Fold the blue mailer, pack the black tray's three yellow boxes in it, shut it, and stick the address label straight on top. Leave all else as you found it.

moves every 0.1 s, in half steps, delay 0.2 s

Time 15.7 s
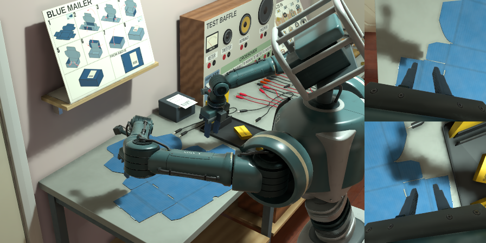C530 R526749658489599512574500568022e604670655 L453749591478595524574500567022e477674507

R491552515 L485550509
R496540504 L496538502
R500534500 L502534502
R502534500e494510496 L500534500
R500522500 L500522500
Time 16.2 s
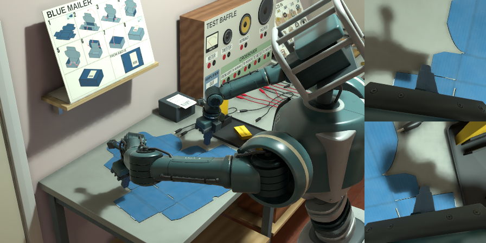C530 R524761661489599512574500567000e600678653 L450761592477594525574500567000e479682511

hold
hold
R500504498
R500508498
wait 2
R503506490498498498500 L506504494498498498500
R507506481 L509504487496498496500
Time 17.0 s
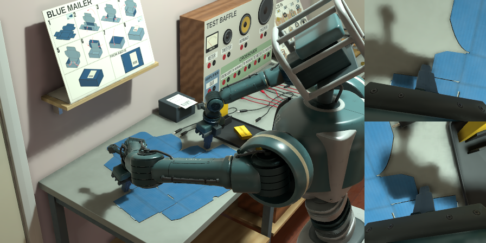C530 R524763661489599512574500567000e599678653 L450762592477594526574500567000e480683511

R506506473496496496500 L514504477494498494500
R504506472496494496500 L518504469493496492500
R500506472496494496500 L517506463491492493500
R498506472496492498500 L517506457489492491500
R496506468496490498500 L519506452489490491500
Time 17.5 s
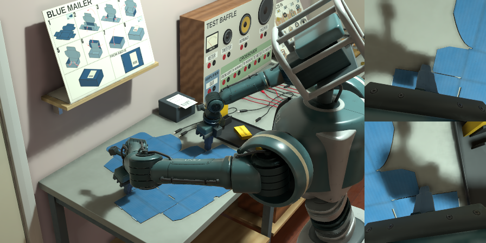C530 R525763658490599511572499570000e599678653 L453763587480596521571500570000e478683508

R495506466496488496500 L520506450491490489500
R493506466496488496500 L522506448489490489500e494492472
R494506468496490498500 L522506448489490489500e494488474
R494506468496490498500 L521506452489490489500
R493506466496490498500 L519504454491490489500
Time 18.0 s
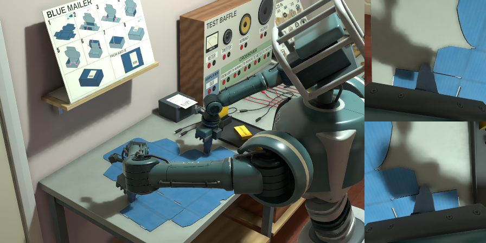C530 R524763652491599509565499576000e597678652 L459763574487599511565500576000e477680501

R494506470496492498500 L515504461491492491500
R496506474496494498500 L514504467493494492500
L509504481
R499506488
R499506490498498500500 L502504498498500498500
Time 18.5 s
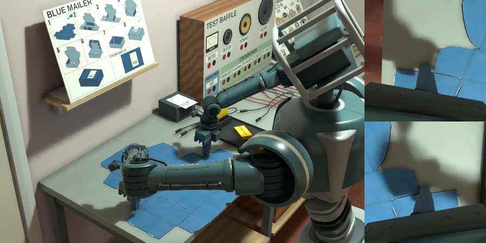C530 R523763648492599507561499579000e595679652 L462763567493600506560500580000e476680496

hold
L500504498
R499502492 L500502498
R498490494 L498488498
R495474492498500500540 L500474498
R482468467498500498540e479480494 L524462496502500504500
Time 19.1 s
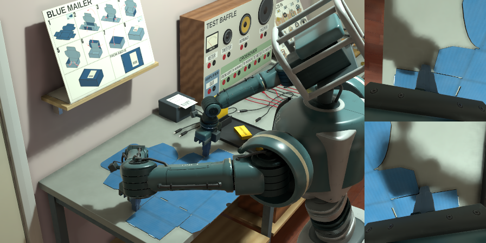C530 R522763647492600506560499580000e595679652 L462763566493600505560500580000e476680496

R471476434496500494540e454486481 L555464488505500508500
R459488409496500494540e442496472 L581478480507500510500
R456496401496500494540e435506465 L593492477507500510500
R456500399495500492540e435508459 L601498476507500510500
R458502401495500492540e432510453 L601498478509500509500
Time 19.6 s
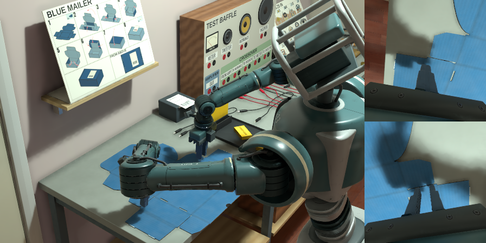C530 R514758630496600503560500580034e584676647 L477756563487599509560500580000e475675489

R466506418498500494540e443510456 L601500476509500509500
R473510440498500496538 L603500476507500510500
R485518467 L605500476507500510500
R495526488 L601500476507500508500e503520536
R500530500 L601500476509500507500
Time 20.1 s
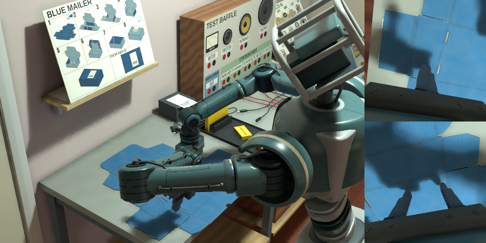C530 R506759612501600501560499580075e571679637 L500756557479597515560500580000e475678490

R500526500 L601498478509500509500
R500518500 L595504481509498509500
L583516484507498510500
L550538492e524552550
L518552503e516534525
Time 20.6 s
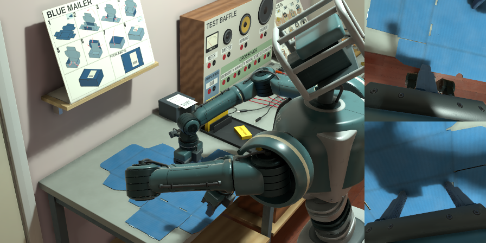C530 R506763611499600500560500580089e571682637 L528757551471593522560500580000e479690505

L497552508
L492540507
L492524505
hold
hold
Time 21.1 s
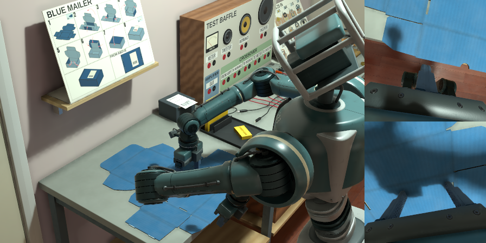C530 R506763611500600500560500580089e571682637 L530767551470593522560500580000e482696508

hold
hold
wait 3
R500520500 L484498507
R500524500 L475494512
L475474512
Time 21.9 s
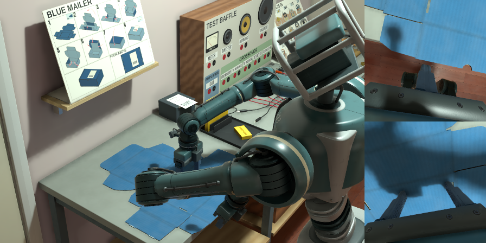C530 R506763611499600500560500580089e571682637 L528767552470593522560500580000e481695507

L483454511e488462497
R502524500500500498500 L477444518e486454497
L470446524e485452493
L464452531500500498500
R506524500 L460462533495500492500
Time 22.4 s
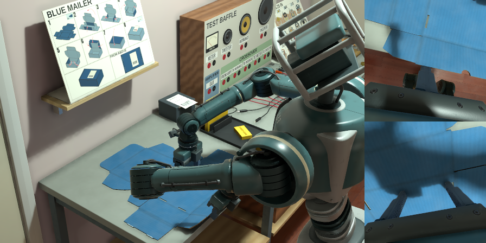C530 R505763612499600500561501579090e571682637 L524757554471593521560501580000e478686505

L460474533487500483500
L462484529480500475500
R506524500 L464490527478500470500
L464496527480500469500
L462502529482500475500
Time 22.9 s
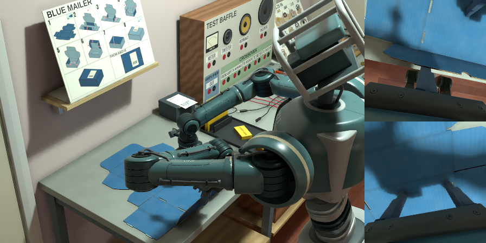C530 R505763612499600500561500579090e571682637 L516750561487599509560501580000e476678501

L460510531487500483500
L458524531493500490500e503504516
L458534531
L464538527
L475536518
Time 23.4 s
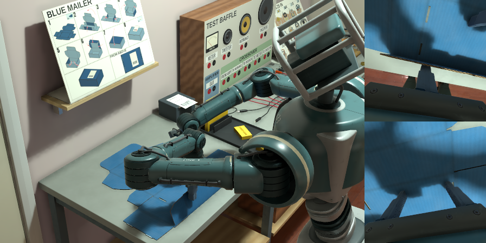C530 R505763612499600500561500579090e571682636 L506753568501600500560500580000e477678503

L492516505
L505498492
L526478472
L544464449
L551466432
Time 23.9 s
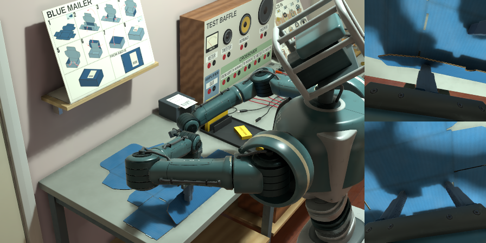C530 R505763612499600500561500579090e571682637 L507753567500600500560500580000e477678502

L546484422e494488452
L540506423e496500452
L529524434e499510458
L507542459
L483552483
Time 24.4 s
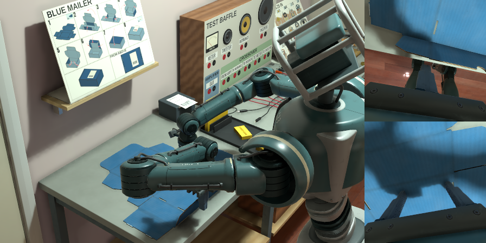C530 R505763612499600500561500579090e571682637 L518751549500600500560500580000e475677491

L461546493
L447528494
L438512503
L437502517
L442498534
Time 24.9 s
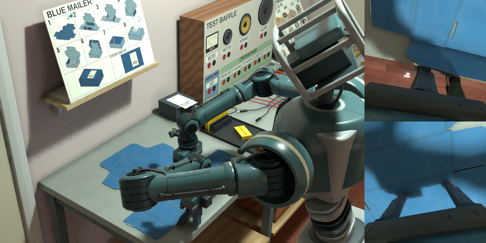C530 R505763612499600500561500579090e571682637 L509760546500600500560500580000e476680484

L451496546e498492530
L466496557e497490546
L479496564
L497496568
L512496577
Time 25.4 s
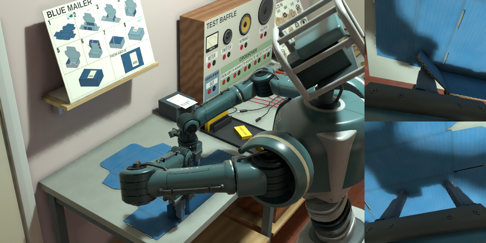C530 R505762613498600501562501579088e571682637 L498759557500600499560501580000e475678491

L532498578
L543500567
L545502537
L540502519
L510498503
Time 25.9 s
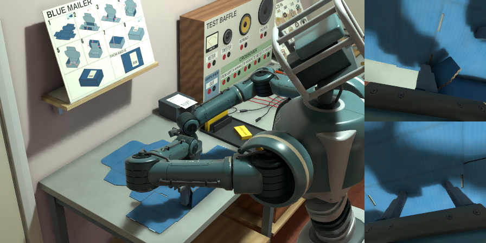C530 R505763612499600500561500580090e571682637 L505758571500600500560500580000e477681506

L481492489
L458472471
L451448458e488462443
L461422457e490450441
L471412464e492448448
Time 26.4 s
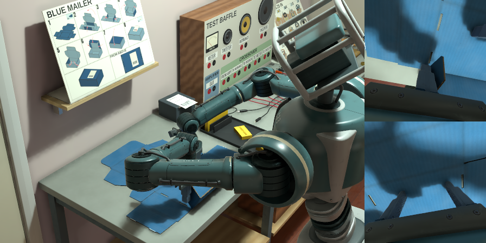C530 R505763612499600501561500580090e571682637 L499750565500600500560500580000e476677499

L460424481
L436450499
L415484514
L403514523
L404540525500500498500
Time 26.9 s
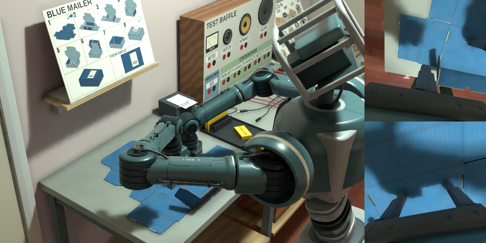C530 R505763612499600501561500580090e571682637 L487736563500600501560499580000e475669491

L407554523502500498500
L411564521504500498500e502528528
L417566520
L435568515502500500500
L459566511502500500500
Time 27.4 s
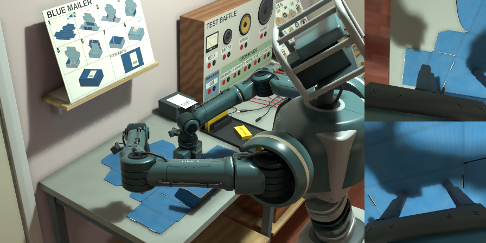C530 R505763612499600501561500580090e571682637 L462751569502600502560497580000e476675497

L479558508
L492546505
L498536502
L500528500
hold
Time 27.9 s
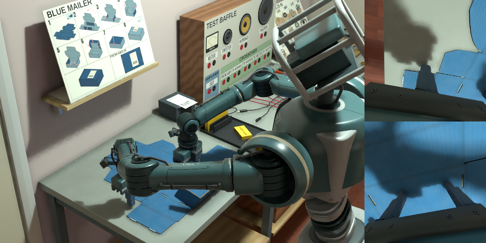C530 R505763612499600501561500580090e571682637 L458763570502600503560497580000e477683502

hold
R507528491 L497506514
R507532491 L494506527
R507534491 L493506535
R507538491 L492506533
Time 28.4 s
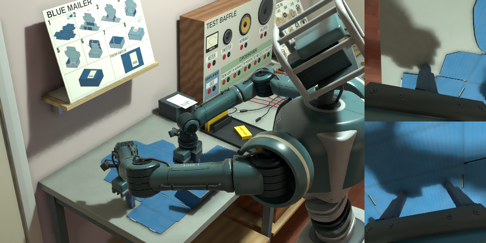C530 R505763612498600501561500580090e571682637 L458763572502600502560497580000e478684504

L494506523
hold
hold
hold
L501506510
L505504514
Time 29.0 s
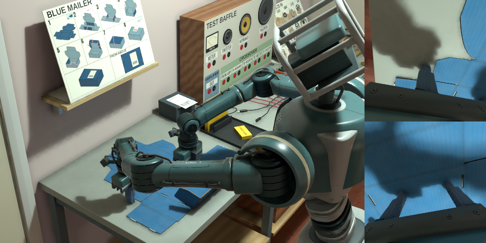C530 R505763612498600501561500580090e571682637 L457763576502600502560497580000e479685509

L507502518
L507500516
L503488510
L503476510502498498500e496478500
L505466514510498493500e493478486
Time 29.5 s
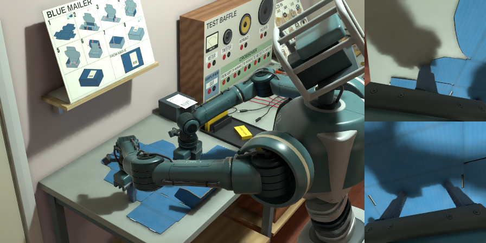C530 R505763612498600501561500580090e571682637 L458763578501600502560497580000e479685511

L509464517517500487500
L514462523521502484500
L518464531521500484500
L525470538517500487500
L529478544511500491500
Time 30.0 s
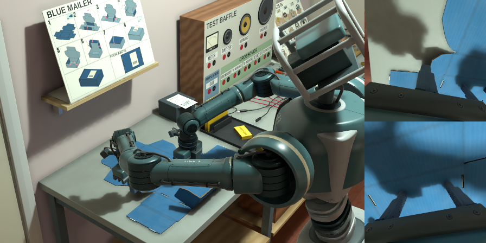C530 R505763612498600501561500580090e571682637 L461751582511598516558481579000e478681506

L534494550
L536510553504502498500
L534514552502500498500
R508538493 L534516552
L534528550e518510547
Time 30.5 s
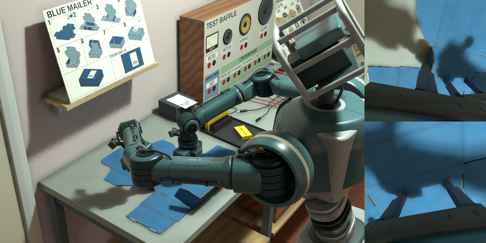C530 R505763612498600501561500580090e571682637 L469750593514597519558476578000e480682512

L527538544
L518542531
L511538519
L502512506
L494482494498500500500
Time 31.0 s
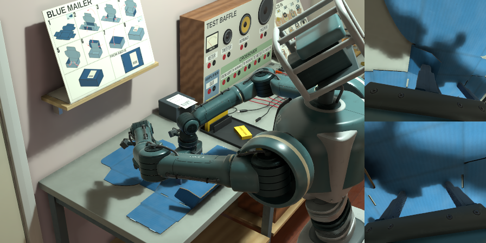C530 R505763612499600501561500580090e571682637 L476758602514597519558476578000e484686522

L487446483498500502500
L482426469496500502500
L478428449494500504500e474448450
L475446430492500505500
L471470412490500505500
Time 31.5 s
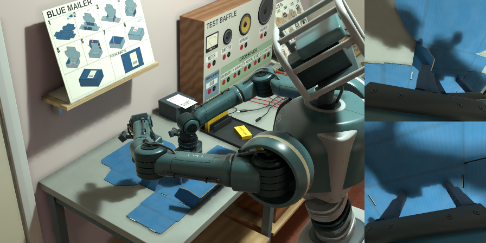C530 R505763612499600501561500580090e571682637 L473743594511598517558480579000e480679515

L472490400490500505500
L476510395490500505500
L482524397490500505500e492494416
L488536399490500503500e496496422
L491542400492500505500
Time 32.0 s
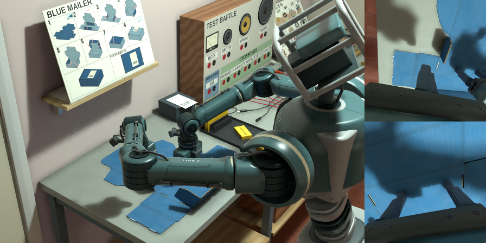C530 R505763612499600501561500580090e571682637 L468743568506599509559489580000e475674494

L493546404492500505500
L493546408492500505500
L495550430
L497554454496500500500
L499552480
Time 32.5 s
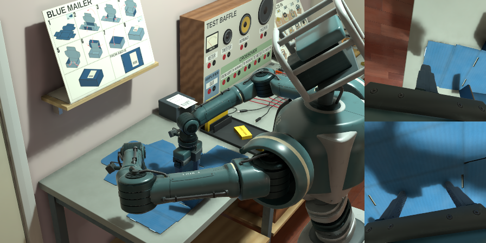C530 R505763612498600501561500580090e571682637 L467754546502600504559495580000e476676475

L498546494
L496534502
L496526502
L496516502
hold
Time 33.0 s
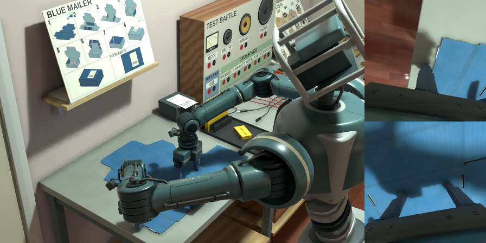C530 R505763612499600501561500580090e571682637 L466763544502600503559496581000e477680475

hold
L502504506
L507504512
L509502515e497496516
L509500515
L505490512
